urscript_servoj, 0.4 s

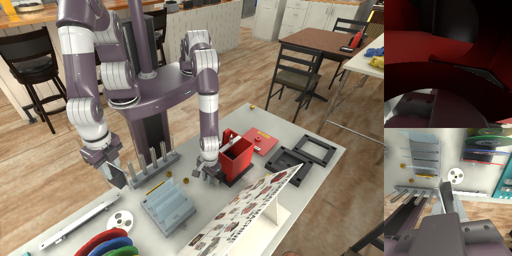R joints 38 -2 43 104 0 35 -54, 304 -380 282, -1 0 -100, 27 -96 0, 26. L joints -35 65 18 78 1 19 124, 411 -59 36, 0 -1 -100, 100 -1 0, 17. Torso joints 775. Base. Camera 764 -455 772, -57 51 -64, 68 73 -2
servoj([0.6625, -0.0342, 0.7545, 1.8127, -0.0032, 0.6137, -0.9372]) # right
rq_move(186) # right
servoj([-0.6119, 1.1336, 0.3181, 1.3584, 0.0105, 0.3238, 2.1671]) # left
rq_move(209) # left
set_torso([0.775])
set_base([0.000, 0.000, 0.0000])

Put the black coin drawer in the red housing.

servoj([0.6630, -0.0364, 0.7532, 1.8137, -0.0031, 0.6160, -0.9377]) # right
rq_move(255) # right
servoj([-0.5904, 1.1211, 0.3279, 1.3770, 0.0029, 0.3154, 2.1533]) # left
rq_move(255) # left
set_base([0.000, 0.000, -0.0006])
